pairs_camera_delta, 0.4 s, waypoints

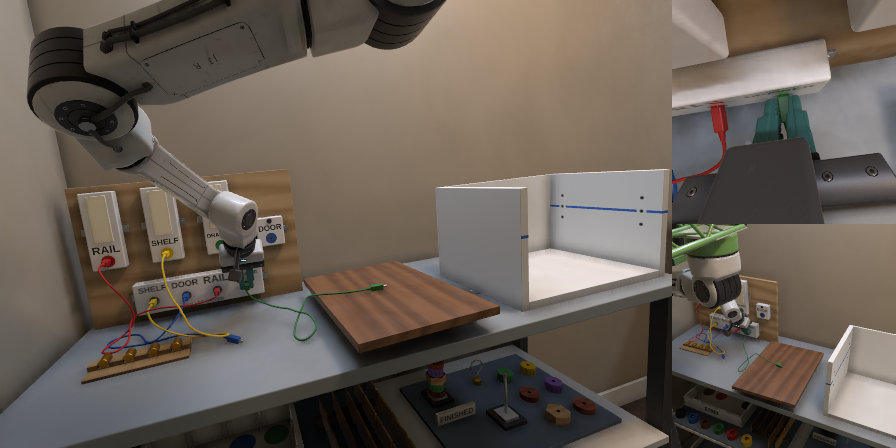R -225 146 813, -8 75 66, 96 -13 26, 11. Base. Camera 305, -10 -98 -14

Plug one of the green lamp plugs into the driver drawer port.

position x=+0 y=-1 z=+0 rotation rx=+0.2 ry=+0.1 rz=+0.0 grip=+15 | base forward=+0 left=+0 turn_left=+0.0
